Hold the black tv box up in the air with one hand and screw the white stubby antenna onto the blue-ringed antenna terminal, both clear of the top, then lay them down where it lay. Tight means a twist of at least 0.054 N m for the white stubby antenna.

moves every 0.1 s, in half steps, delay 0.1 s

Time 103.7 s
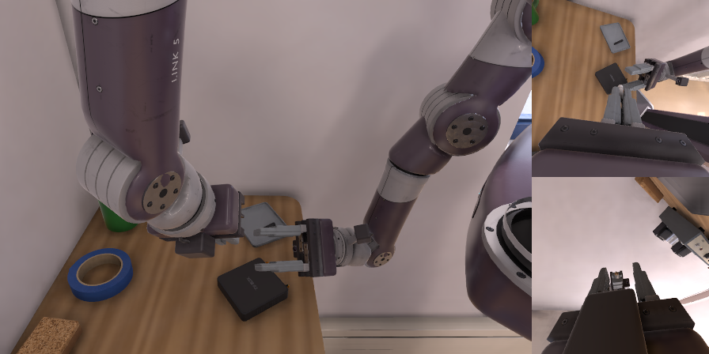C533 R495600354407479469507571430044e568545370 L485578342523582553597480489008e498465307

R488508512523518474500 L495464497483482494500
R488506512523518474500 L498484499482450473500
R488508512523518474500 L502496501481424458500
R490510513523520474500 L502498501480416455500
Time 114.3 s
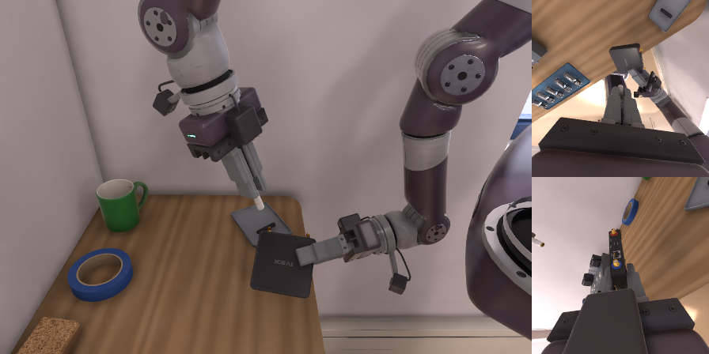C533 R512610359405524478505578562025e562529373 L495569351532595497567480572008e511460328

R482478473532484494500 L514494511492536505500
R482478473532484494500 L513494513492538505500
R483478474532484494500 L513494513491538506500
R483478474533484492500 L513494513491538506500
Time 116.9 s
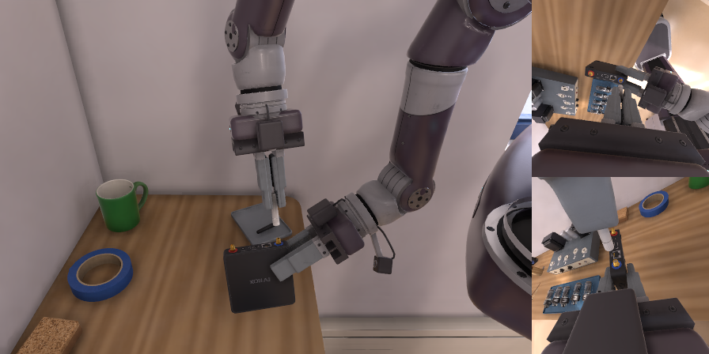C533 R502601346417549474490533594025e560505361 L501578354513594469598493520008e518466343

L505514496
L508518495
L508516495
L505512496500500500500
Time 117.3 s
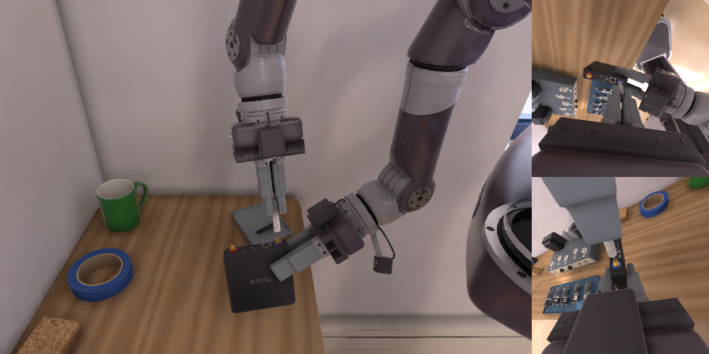C533 R502601346417549474490533594025e560505361 L502581353514594468598493521008e517468344

hold
L503502499
L503500499
hold
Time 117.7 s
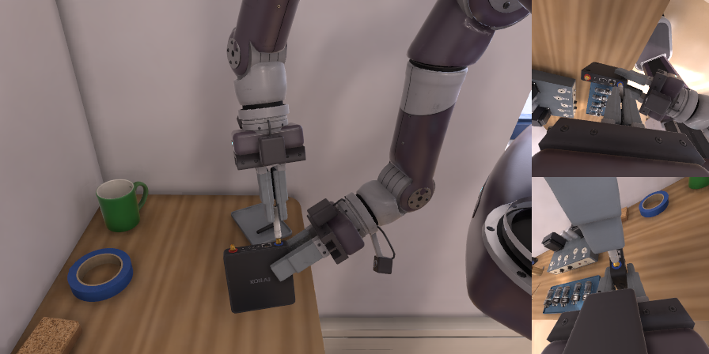C533 R502601346417549474490533594025e560505361 L502583353514594469598493521008e517469345

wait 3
L501498498
L502500497
L505504496
L504506498
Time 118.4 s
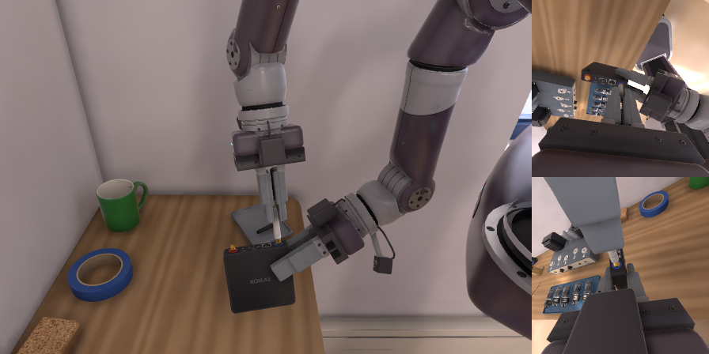C533 R502601346417549474490533594025e560505361 L502583352514594468598493521008e517469345

L504504498
R502496501
L504500498501508498500
L504500498506542487500
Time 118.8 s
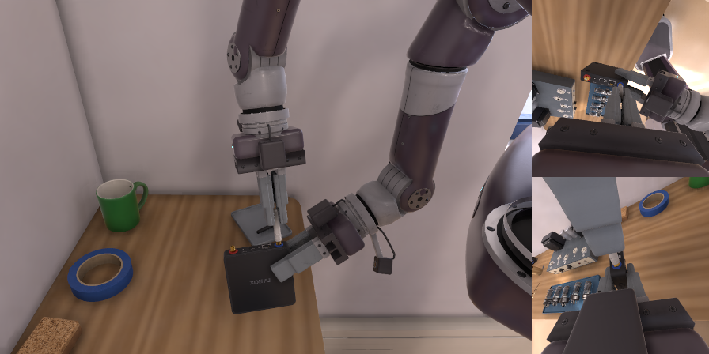C533 R502602345417549474490533594025e560505361 L502584352514594469598492520008e516469345

L504502498512580472500
L504502498514602464500
L504500498516606463500
L504500498516606463500
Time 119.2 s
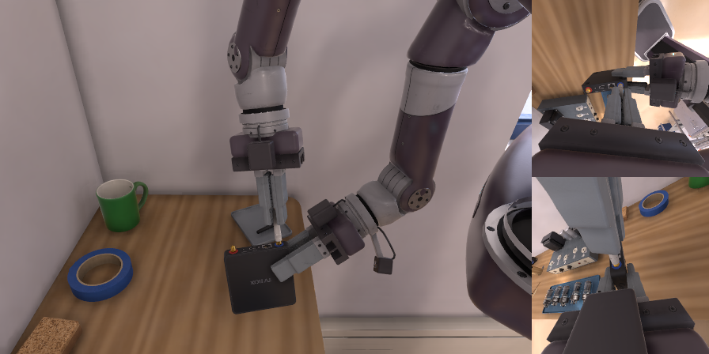C533 R502602346417549474490533594025e560505361 L502584352513594468590475463008e517469345

L504500498514606464500
L504500498514606464500
L505500496514606462500
L505500496514606462500
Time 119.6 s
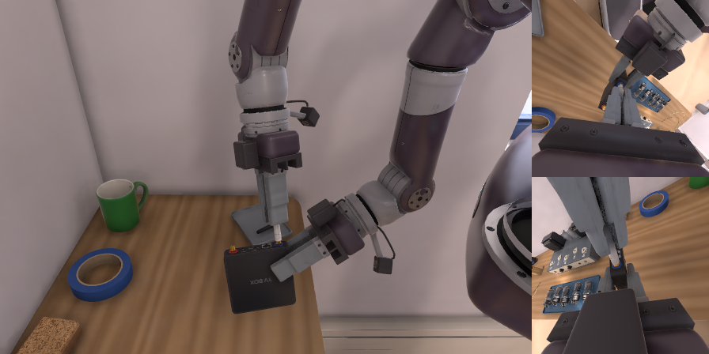C533 R502602346417549474490533594025e560505361 L502584352513594469541466415008e517469345

L505500496514606462500
L505500496513606463500
L505500496514606462500
L505500496513606463500
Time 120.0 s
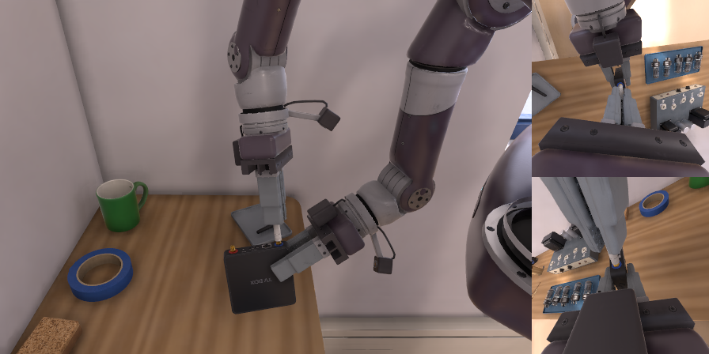C533 R502602345417549474490533594025e560505361 L502584352513594469453478414008e517469345

L505500496513606463500
L505500496513606463500
L505500496513606463500
L505500496516608463500
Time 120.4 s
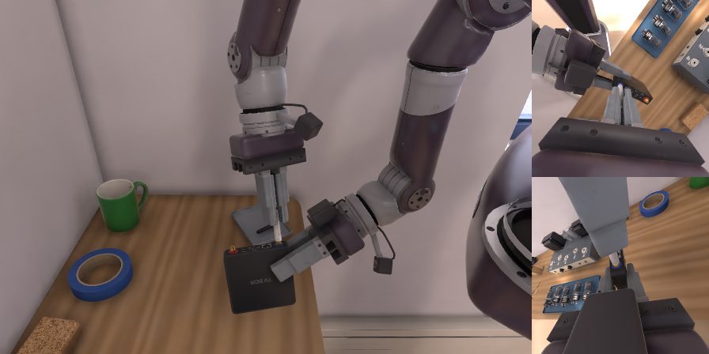C533 R502602345417549474490533594025e560505361 L502584352513594469405504470008e517470345

L504500498516608463500
L504500498513606463500
L504500498513606463500
L505500496514606464500
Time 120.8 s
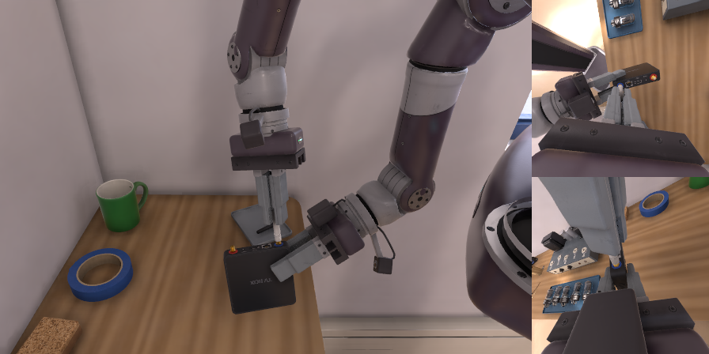C533 R502602345417549474490533594025e560505361 L502584352513594468415528546008e517470345

L505500496516606463500
L505500496516606463500
L504500498516606463500
L502500497516606463500
